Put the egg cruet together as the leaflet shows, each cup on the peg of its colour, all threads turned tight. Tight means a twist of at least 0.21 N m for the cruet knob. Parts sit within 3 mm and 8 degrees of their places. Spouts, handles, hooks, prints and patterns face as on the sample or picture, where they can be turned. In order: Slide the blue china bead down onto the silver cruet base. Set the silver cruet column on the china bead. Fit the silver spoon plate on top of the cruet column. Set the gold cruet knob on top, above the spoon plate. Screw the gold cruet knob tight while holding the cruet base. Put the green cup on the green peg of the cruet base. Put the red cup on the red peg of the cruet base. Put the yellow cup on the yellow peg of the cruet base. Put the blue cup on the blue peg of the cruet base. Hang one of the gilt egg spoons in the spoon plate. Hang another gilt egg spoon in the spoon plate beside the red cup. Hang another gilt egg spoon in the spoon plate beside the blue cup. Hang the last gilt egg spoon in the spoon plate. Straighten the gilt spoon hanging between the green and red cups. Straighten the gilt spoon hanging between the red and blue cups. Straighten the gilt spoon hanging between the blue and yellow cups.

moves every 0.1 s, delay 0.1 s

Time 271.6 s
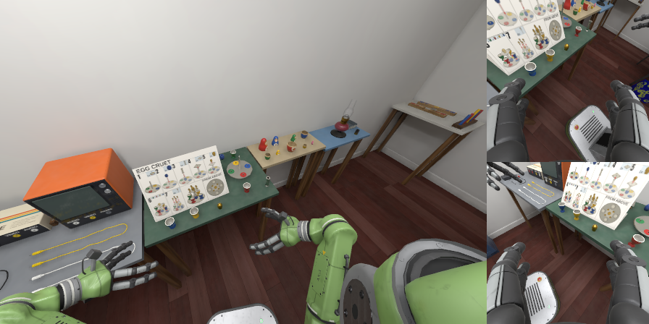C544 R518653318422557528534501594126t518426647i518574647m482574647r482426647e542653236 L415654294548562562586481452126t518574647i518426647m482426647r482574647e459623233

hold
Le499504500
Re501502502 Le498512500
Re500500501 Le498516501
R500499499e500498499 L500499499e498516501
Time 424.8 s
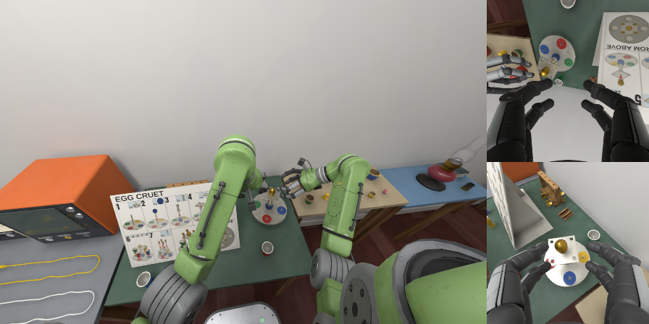C544 R542636360435572525542507590057t518463646i518537646m482537646r482463646e559630278 L506615337516590540405525479046t518531646i518468646m482469647r482531646e467609263

R468499546486507474500e476460549 L487492491498458477500e493512492
R468512543487507474500e470465547 L487493490497459477500e493511491
R470524539489507474500e468475543 L487492490497459476500e492507489
R474534535490507475500e480489522 L487492491497460475500e492507489
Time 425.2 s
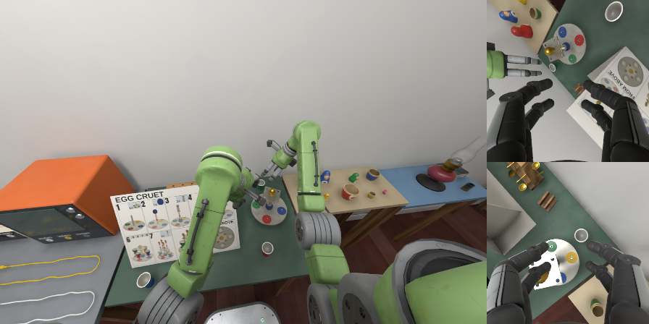C544 R530639379468594511553508584057t518463646i518537646m482537646r482463646e550614299 L501613333519586548447550431046t518531646i518468646m482469647r482531646e464617259

R479538528492505479500 L487491490496460473500
R484536522494504484500 L487491490496461473500
R489529515497503489500 L486491490496462472500
R494523508499502494500 L486491489496462471500
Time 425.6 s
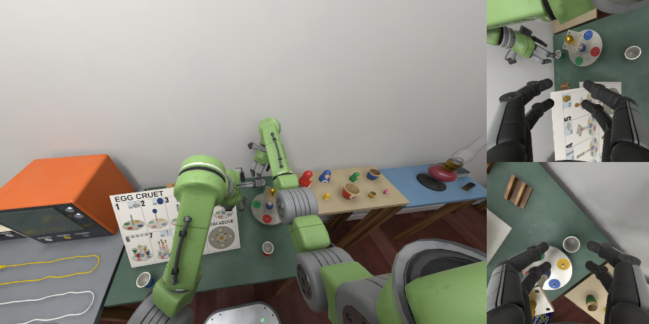C544 R522653390495600501560502580057t518463646i518537646m482537646r482463646e538606313 L496608330521581555515553417046t518531646i518468646m482469647r482531646e460617253

R497515504500501497500e495508507 L485490488495463471500
R499509502 L485490488495465470500
R500505501 L489492492496475478500
L495496496498489491500
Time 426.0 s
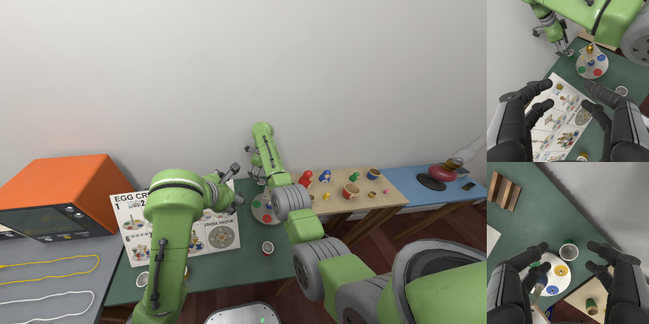C544 R521658392499600500561500579057t518463646i518537646m482537646r482463646e535607317 L490604326524575562572529437046t518531646i518468646m482469647r482531646e455618245

hold
R501500499500500499500
R500499498 L500500499500500500500
hold
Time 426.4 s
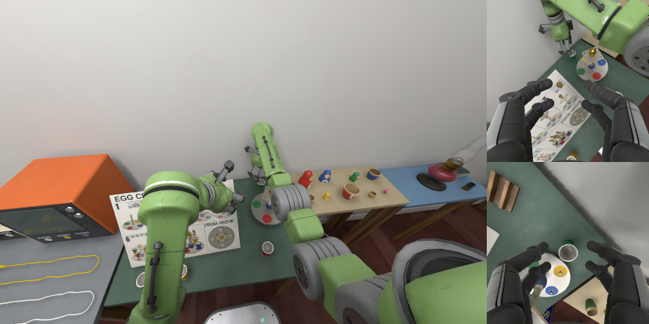C544 R521659392500600500561500579057t518463646i518537646m482537646r482463646e535607317 L489603325524574562576525441046t518531646i518468646m482469647r482531646e455618244

hold
hold
R501500499 L500499498
L501499497
R501499499
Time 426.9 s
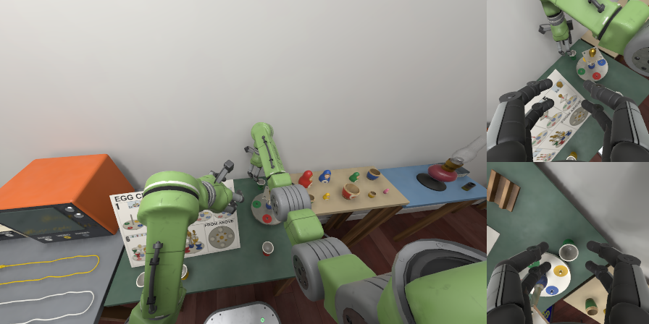C544 R521659392500600500561500579057t518463646i518537646m482537646r482463646e535607317 L489603325524574562577525441046t518531646i518468646m482469647r482531646e455618244

hold
hold
Re500498501 L494496495499490491500e500506502
L488492491497481482500
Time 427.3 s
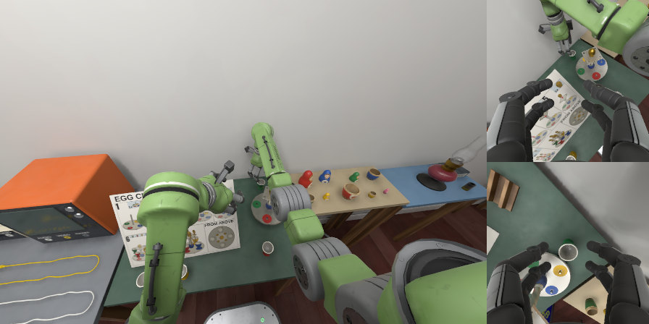C544 R521659392500600500561500579057t518463646i518537646m482537646r482463646e535607317 L489603325524574562577525441046t518531646i518468646m482469647r482531646e455618244

L488492491497482483500
L491494493498487488500
L495496495499492492500
L497498497499495496500
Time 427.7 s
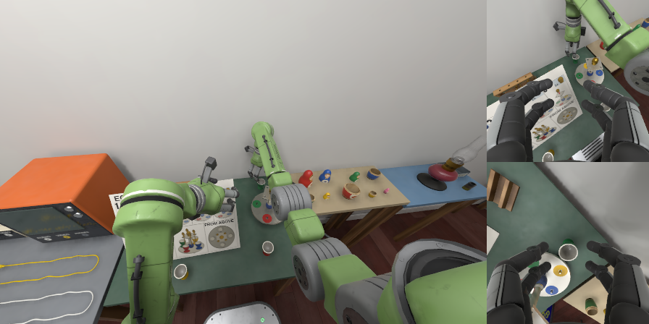C544 R521658392500600500561500579057t518463646i518537646m482537646r482463646e535606317 L485600322525571566592504460046t518531646i518468646m482469647r482531646e453619241

hold
L500499499
hold
hold
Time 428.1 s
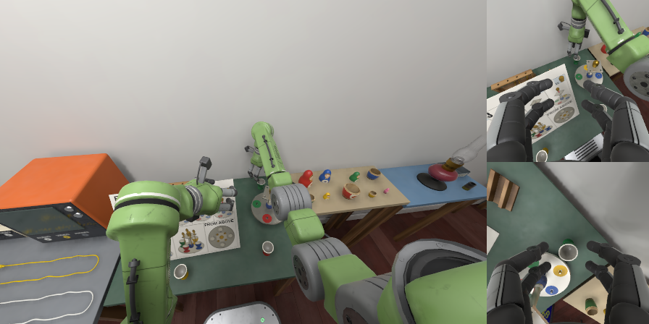C544 R521658392500600500561500579057t518463646i518537646m482537646r482463646e535606317 L484599322525571566593500464046t518531646i518468646m482469647r482531646e453619241

R500508499 Le503508510
R500518499 Le503508510
R501524499e500505500 Le503506510
R501523499
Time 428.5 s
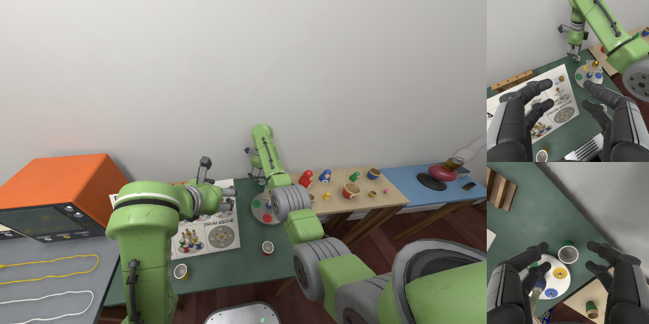C544 R521662393500600500561500579057t518463646i518537646m482537646r482463646e535608317 L484599322525571566593501464046t518531646i518468646m482469647r482531646e453620242

R501519499
R500513499
R500508499
R500504499
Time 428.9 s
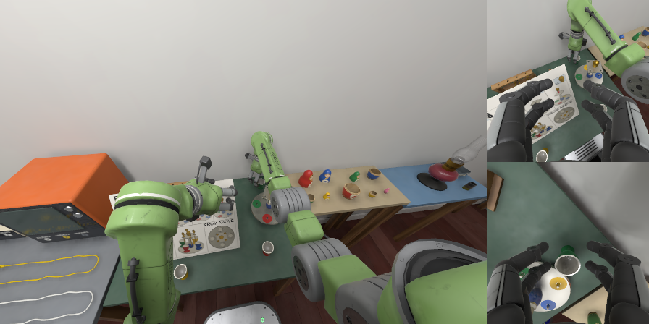C544 R521670392500600500561500579057t518463646i518537646m482537646r482463646e535610316 L484599322525571566593501464046t518531646i518468646m482469647r482531646e454621243

L499500499500500499500
L500500499
L500499499500500500500
hold
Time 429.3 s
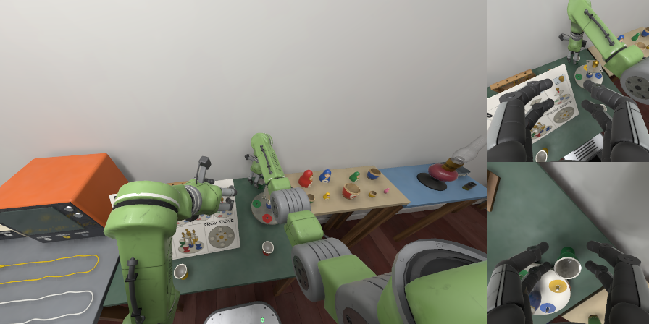C544 R521671393500600500562500579057t518463646i518537646m482537646r482463646e535610317 L484599322525571566593500464046t518531646i518468646m482469647r482531646e454621243

hold
Rm500491500r500509500
Rm500494502r500506502
Rm500494502r500506502
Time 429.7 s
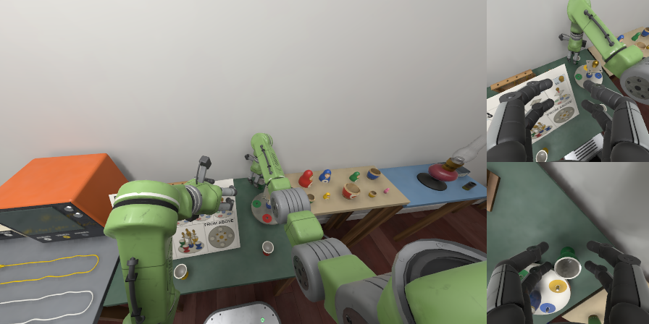C544 R521671393500600500561500579057t518463646i518537646m482533647r482467646e535610317 L484599322525571566593500464046t518531646i518468646m482469647r482531646e454621243

Rm500494502r500506502
Rm500492501r500508501
Rm500490500r500509500
Rm500490500r500510500
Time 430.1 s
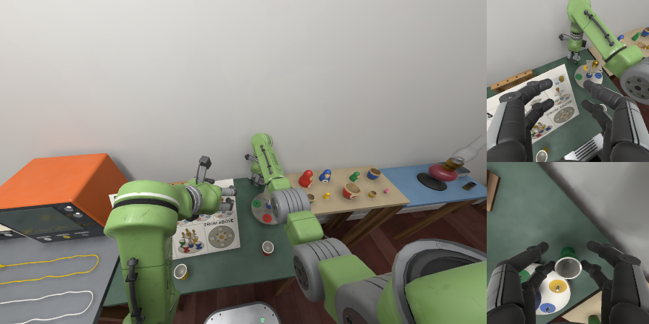C544 R521671393500600500561500579057t518463646i518537646m482528649r482472649e535610317 L484599322525571566593500464046t518531646i518468646m482469647r482531646e454621243

Rm500488498r500511499
hold
Rm500489498
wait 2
R500489498
R498477495500499500500
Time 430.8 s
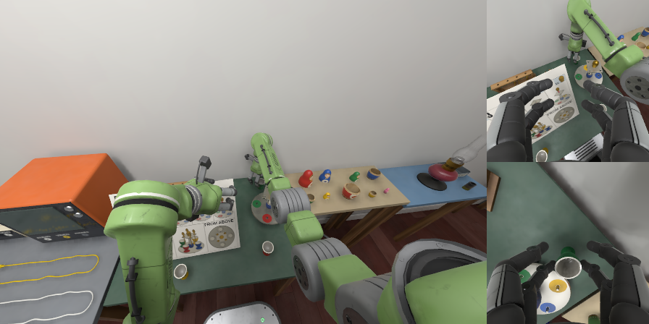C544 R521671393500600500561500579057t518463646i518537646m482527650r482473650e535610317 L484599322525571566593500464046t518531646i518468646m482469647r482531646e454621244

R493469486500497501500
R487468474500494500500
R482472463500490500500
R478477457500487500500
